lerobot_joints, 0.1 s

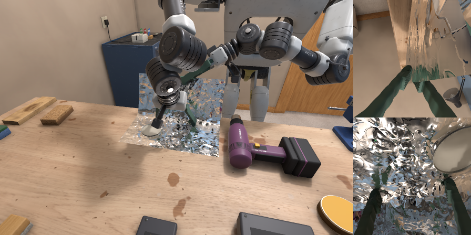R joints 121 16 -140 59 -76 48 -56, 542 -339 17, -50 0 -87, 0 -100 0, 124. L joints 68 -11 -56 90 -48 -45 25, 470 -320 147, 24 -81 -53, 91 0 41, 1. Torso joints 475. Camera 1065 -214 391, -81 -19 -56, -22 98 -1
{"right_j1.pos": 120.9, "right_j2.pos": 16.2, "right_j3.pos": -139.7, "right_j4.pos": 58.9, "right_j5.pos": -75.9, "right_j6.pos": 47.9, "right_j7.pos": -56.2, "right_grip.pos": 100, "left_j1.pos": 67.5, "left_j2.pos": -11.4, "left_j3.pos": -56.4, "left_j4.pos": 90.1, "left_j5.pos": -48.2, "left_j6.pos": -45.0, "left_j7.pos": 24.7, "left_grip.pos": 1, "t1.pos": 475.0}

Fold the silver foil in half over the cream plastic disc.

{"right_j1.pos": 120.8, "right_j2.pos": 16.1, "right_j3.pos": -139.8, "right_j4.pos": 58.7, "right_j5.pos": -75.9, "right_j6.pos": 48.0, "right_j7.pos": -56.3, "right_grip.pos": 100, "left_j1.pos": 70.4, "left_j2.pos": -13.7, "left_j3.pos": -51.3, "left_j4.pos": 83.9, "left_j5.pos": -54.9, "left_j6.pos": -41.6, "left_j7.pos": 29.0, "left_grip.pos": 0, "t1.pos": 474.9}
